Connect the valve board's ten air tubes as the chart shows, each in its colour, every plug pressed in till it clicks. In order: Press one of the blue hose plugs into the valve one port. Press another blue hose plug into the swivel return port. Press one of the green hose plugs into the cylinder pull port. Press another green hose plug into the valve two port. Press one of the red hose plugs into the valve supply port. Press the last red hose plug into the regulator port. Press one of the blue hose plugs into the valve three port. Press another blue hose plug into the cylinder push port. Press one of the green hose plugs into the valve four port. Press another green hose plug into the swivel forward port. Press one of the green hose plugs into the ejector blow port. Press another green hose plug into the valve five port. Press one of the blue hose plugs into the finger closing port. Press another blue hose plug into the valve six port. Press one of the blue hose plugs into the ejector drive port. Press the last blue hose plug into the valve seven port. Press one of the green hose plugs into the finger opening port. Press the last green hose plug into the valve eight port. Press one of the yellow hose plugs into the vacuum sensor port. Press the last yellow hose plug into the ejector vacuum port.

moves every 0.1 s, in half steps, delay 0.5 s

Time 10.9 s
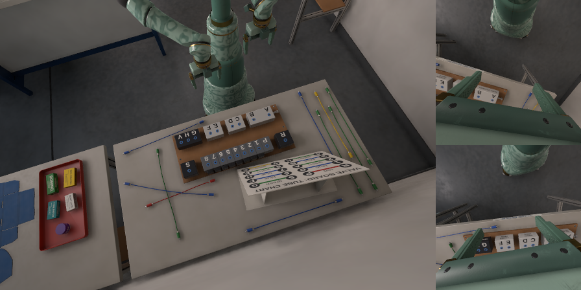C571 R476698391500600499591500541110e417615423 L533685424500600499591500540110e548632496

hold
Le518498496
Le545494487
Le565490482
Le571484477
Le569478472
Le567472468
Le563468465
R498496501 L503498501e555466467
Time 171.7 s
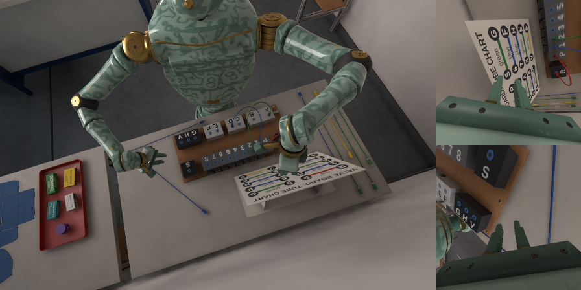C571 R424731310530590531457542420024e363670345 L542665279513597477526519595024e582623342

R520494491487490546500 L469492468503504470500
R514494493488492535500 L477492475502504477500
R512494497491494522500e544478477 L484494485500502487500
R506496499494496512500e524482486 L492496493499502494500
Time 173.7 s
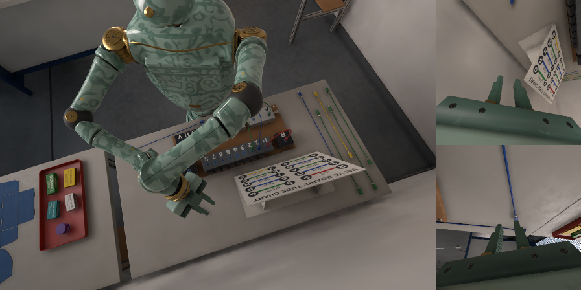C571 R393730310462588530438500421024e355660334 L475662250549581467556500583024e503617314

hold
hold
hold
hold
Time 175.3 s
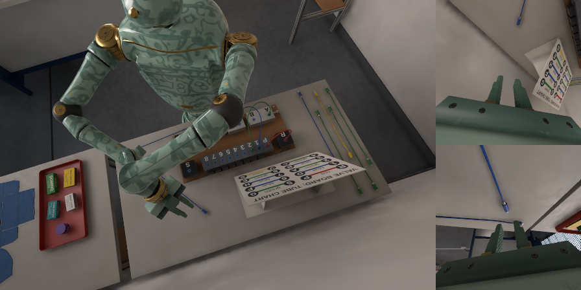C571 R387729313463588531435500424024e351660336 L467674249548581466559500581024e500624309

L503606501
L501602502e482558504
L499590503
L499572503
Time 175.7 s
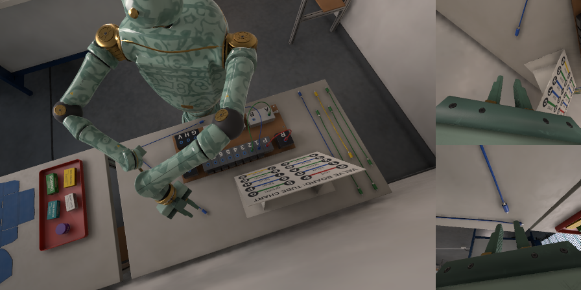C571 R387729312463588531435500424024e352660336 L468697249548581466558500581024e500639307

L501548502
L501528502
hold
L500504500
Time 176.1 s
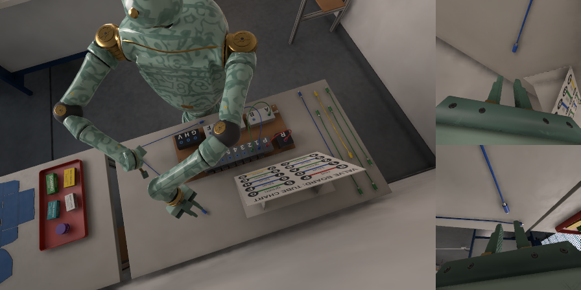C571 R387730312463588531435500424024e352660336 L468720249548581466558499581024e497652308

L500500500
hold
hold
hold
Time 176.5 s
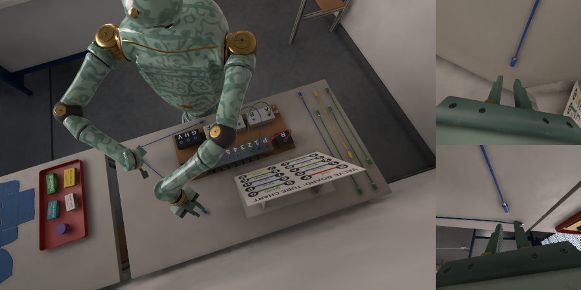C571 R387730312463588531435500424024e352660336 L468729249548581466558500581024e495657309

R502506499501498502500 L501504502
R502516499501496502500 L504514503
R501530502500494500500 L506526504
R501538502500492500500 L508534503500502500500
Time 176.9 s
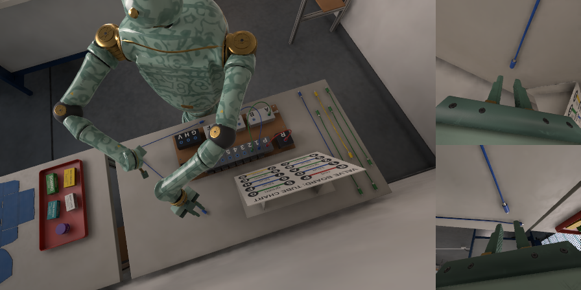C571 R387730312463588531435500424024e352660336 L468729249548581466558500581024e495657309

R501540502500494500500 L504538505
R500538500500496500500 L504536503
R500534500 L502532504
R501528502 L501526502
R499520503 L501520502
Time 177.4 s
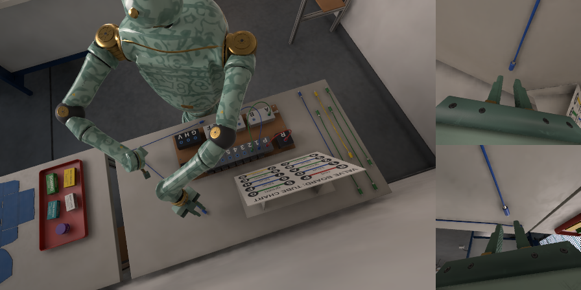C571 R387734312462587530438500422024e354663336 L469733250548581466558500581024e495660309

R499512503 L500512500
L500506500
R500506500
hold
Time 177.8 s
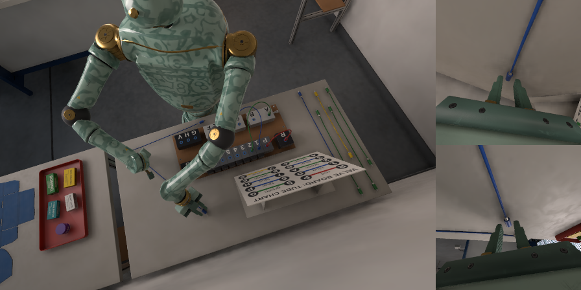C571 R388742312461587529440500420024e355667336 L469741250548581466559500581024e493665311

hold
R500502500502498499476 L500502500500500500477
R500498500 L500500500
hold
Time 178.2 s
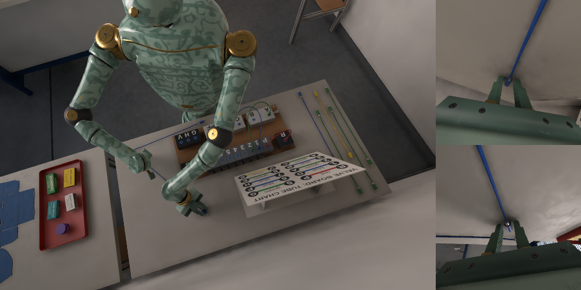C571 R388744312460587529440499420024e356668336 L469743250548581465559500581023e492667312

hold
hold
L501500502
hold
hold
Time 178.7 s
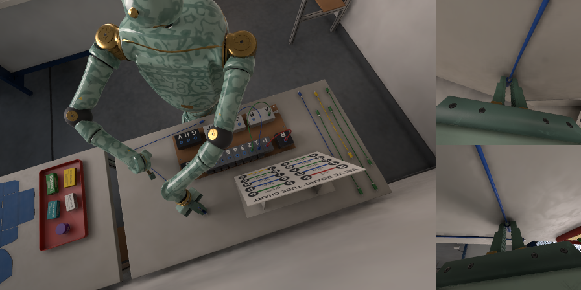C571 R387744312460587529441500420012e356668336 L469743250548581465559500581012e493666311

R500492500 L499494503
R502486499 L499488503
R505474497 L495474504
R507464497497500499500 L494462505499500503500
R507446497493502494500 L493446503498498510500
R505430496490502489500 L495430503497494517500
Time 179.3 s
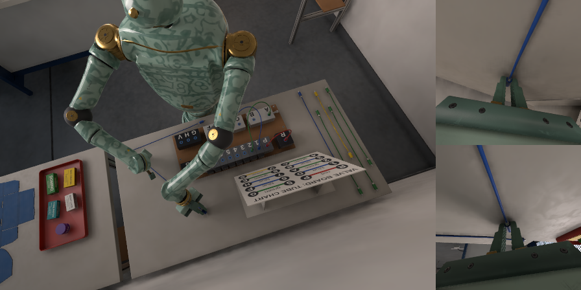C571 R387743312460587530441500420012e356667336 L469743250548581465559500581012e493666311

R501416497485502483500e449464524 L492414502494490525500
R495406498481502478500e437464539 L488402499491488533500
R488398497476502474500 L484396499492486539500
R484396494474502473500 L479396501491486542500
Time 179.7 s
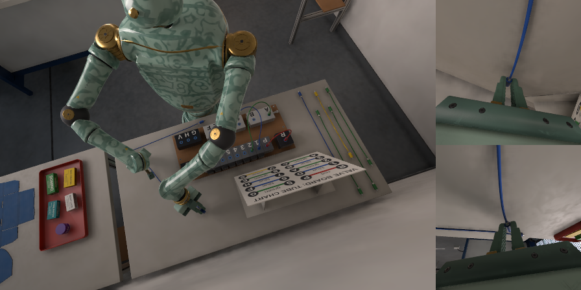C571 R389735311462588527440499420012e354663335 L468735251545582464559503581012e497660309

R480400494473502471500 L472398502493484545500e559472498
R476402491474502468500 L467402505496482546500e553478504
R473404491473502466500 L461404505499482549500e545482505
R472408489470502465500 L454408511500482551500e537492504
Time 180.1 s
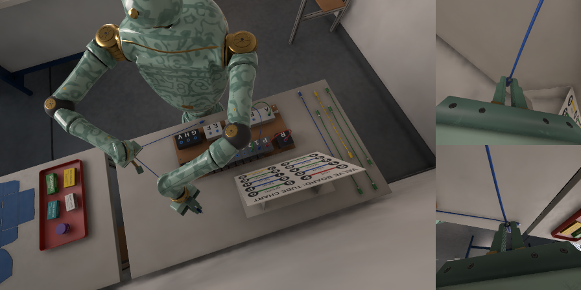C571 R388716310477596514439497421012e341654343 L466716251529588463550520585012e510647306

R473418484468504464500 L450418515503480554500
R474428482469504462500 L445428515506480555500
R474442479468502460500 L441444519509480556500
R477458475468502460500 L436460524511482557500
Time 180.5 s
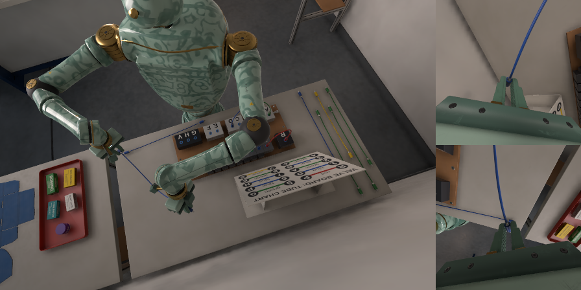C571 R383695309499600495437495422012e328649357 L459694252503592461529537588012e522641306

R486472471469502462500 L428474530514482553500
R494482465469502464500 L423484534517484550500
R498490463469502464500 L419492539519486549500
R497492466471502463500 L419494539519488549500
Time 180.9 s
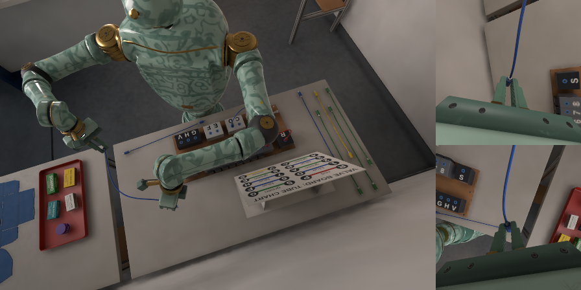C571 R377679305525593472435495424012e319649374 L447679255472588462501539592012e527644307

R493492472472502465500 L430494534520490546500
R488492479476502469500 L442494528519492540500
R489494485483502477500 L462496518516494530500
R489498492489500485500 L477498511509496520500
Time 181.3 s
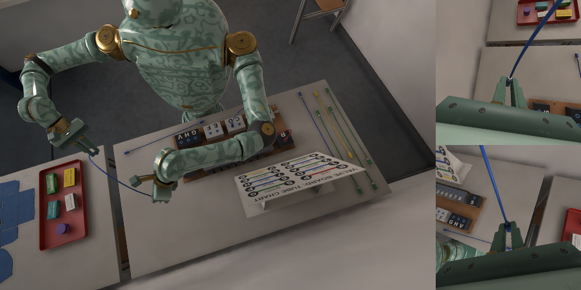C571 R376675298548575453433497426012e316652386 L431675262445577467477524594012e525654307

L489498505
R500498500496500497500
hold
hold
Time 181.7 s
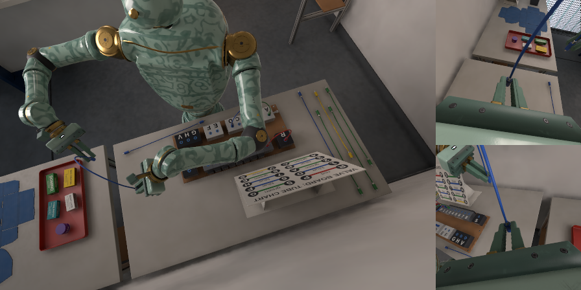C571 R374673294561554442432500427012e315653393 L419674268427563473467503594012e521666309

hold
hold
B500500501
B499499505
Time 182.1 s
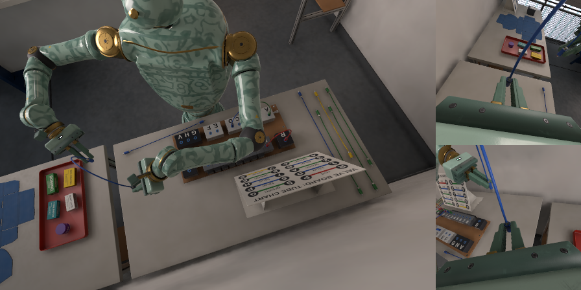C571 R373673293563550441432500427012e315653394 L417674268425560473466500594012e521668309

B497497512
L501500502501500502500 B494496520
B492495528
B491493535
B489491542
B487490549
B486489554
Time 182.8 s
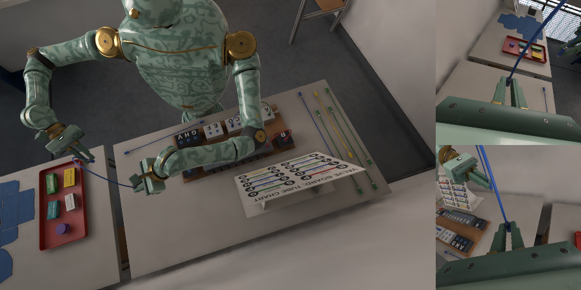C571 R375673292565550442434500425012e315653391 L420674268426560472464500593012e523668313

R501498502 B485487560
B483486566
B481485571
B481484574
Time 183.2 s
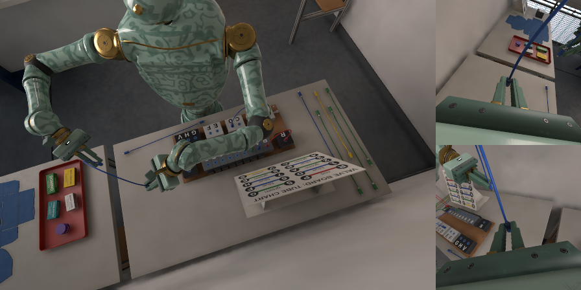C571 R386673289571550450442500418012e315653379 L433674270429560464454499589012e531668327

B480483579
L500498500 B479482581
B478482583
B478482585
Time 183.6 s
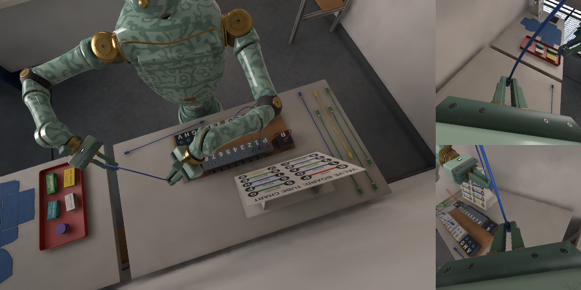C571 R404673285579550464458500409012e318653360 L454674275437560451439499579012e540668350

B478481587
B479481586
B479481586
B478482584
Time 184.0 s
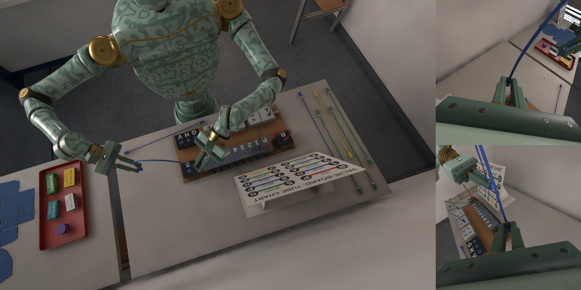C571 R427673286585550483480500402012e326653339 L478674288450560438422499563012e545668382

B479483582
B480483580
B480483576
B481484572
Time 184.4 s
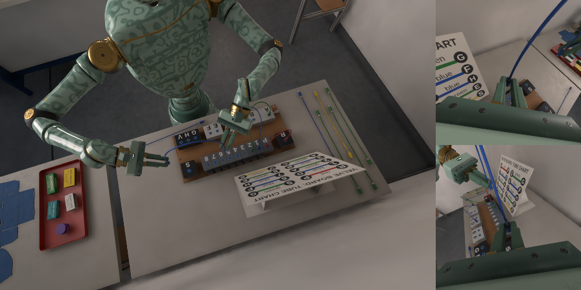C571 R452673293586550505506500400012e341653318 L501674308467560427409499541012e541668415

B482485569
B484487564
B485488558
B486489552
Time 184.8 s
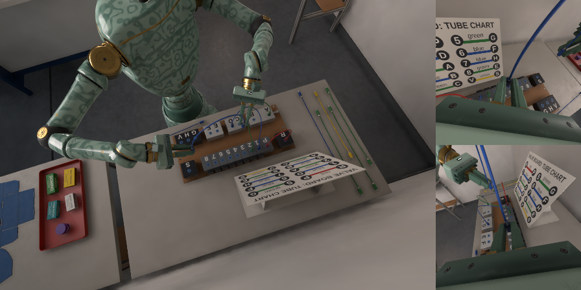C571 R473673305583550525530500404012e359653304 L517674331485560421402499518012e531668445

B488491546
B490492539
B492493532
B493495525
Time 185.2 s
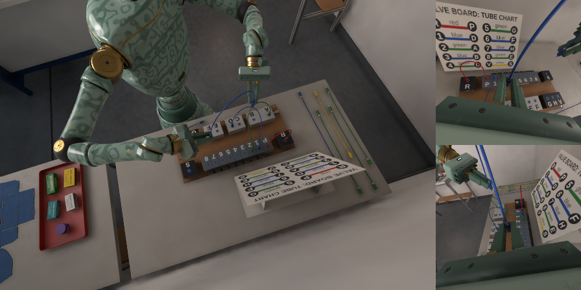C571 R487673319576550541548500412012e375653295 L525674353501560420400499498012e517668466

B495497517
B497498510
hold
hold
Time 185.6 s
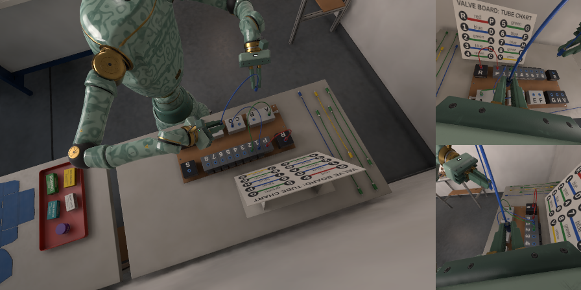C571 R495673329570550551559500419012e387653291 L528674368512560421401499485012e507668478

hold
hold
hold
R505508496 L494506492
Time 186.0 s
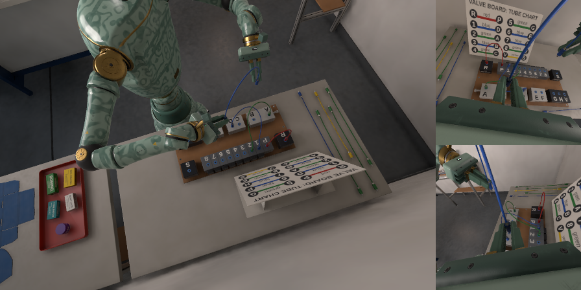C571 R498673333568550554562500422012e390653290 L529674373515560421402499481012e503668481

R511518490500498500500 L490514483500498500500
R522538485 L484528470
R528554480500496500500 L479542461500496500500
R531574476500496500500 L475558457500496500500
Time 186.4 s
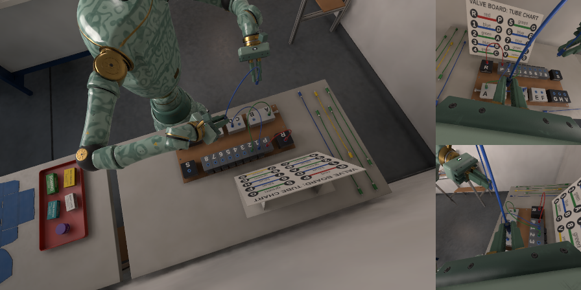C571 R498673333568550554562500422012e390653290 L529674373515560421402499481012e503668481

R530586475500496500500 L475566457499496498500
R529596477 L474572459499496498500
R526598481498498501500 L476574463500496500500
R520596486498496501500 L482574471500496500500
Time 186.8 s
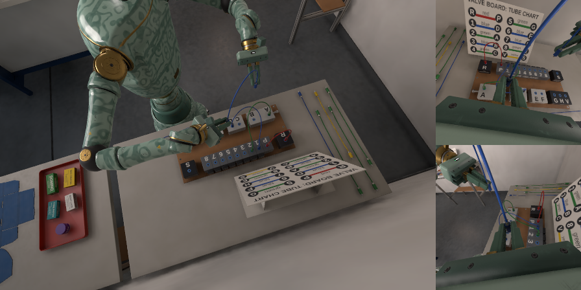C571 R501679330567550555564500423012e394657291 L527678368516560422402499480012e502671477

R515594489 L487572477502496499500
R508582494500498500500 L492562488499496498500
R501564497500498500500 L496550495499496498500
R500542500 L498534501
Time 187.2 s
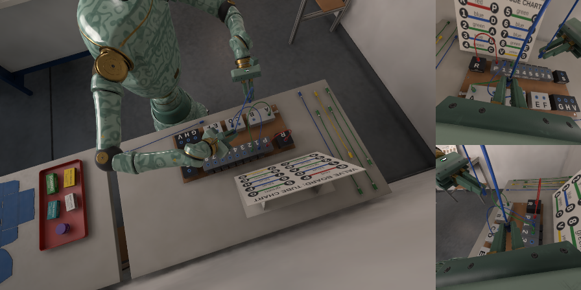C571 R508698325565550557566500425012e401667293 L522693359518560422403500477012e498679470

R500524500 L498518501
R500510500 L500506500
L498502501
hold
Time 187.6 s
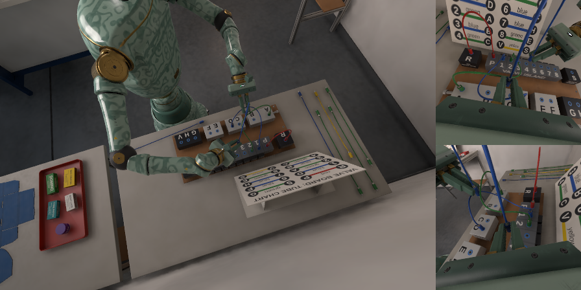C571 R511716323563550559568500427012e405676297 L519707355521560423403500474012e493686467

R498498501
hold
hold
R505500496 L509500505
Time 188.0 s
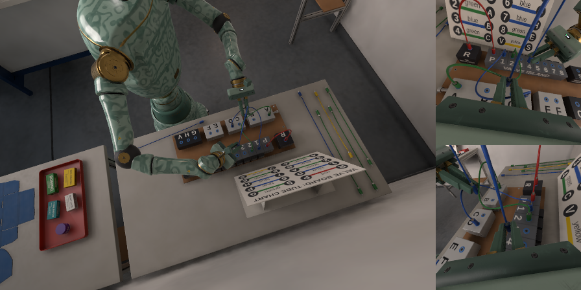C571 R511721323563550559568500427012e406677298 L519711354522560423404500473012e492688467

R511500490 L520502508
R521502483 L535504512
R527502478 L543506515
R525502482499500498500 L538510515
R517502485 L528516511
